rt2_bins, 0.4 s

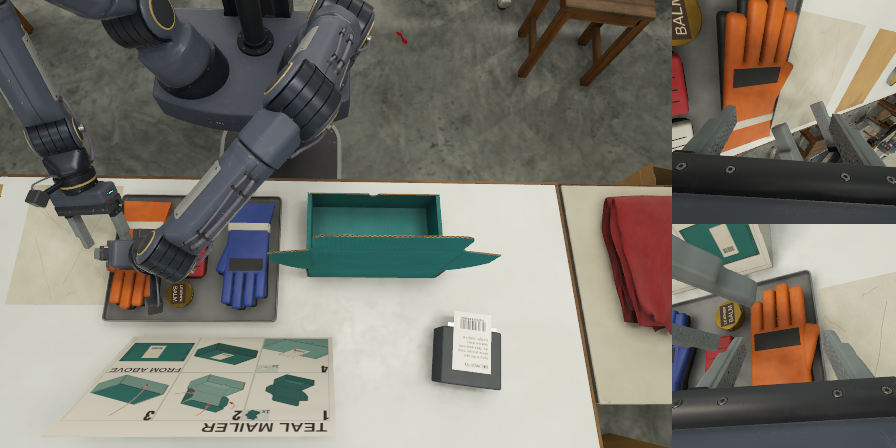R 486 -264 908, 65 16 -74, -2 -97 -23, 80. L 517 -206 928, -19 -62 -76, 15 -79 60, 96. Base. Camera 715 173 1741, -31 3 -95, 0 100 3

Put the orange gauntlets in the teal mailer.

0 128 129 88 128 128 128 70 128 129 87 128 128 130 32 128 128 128
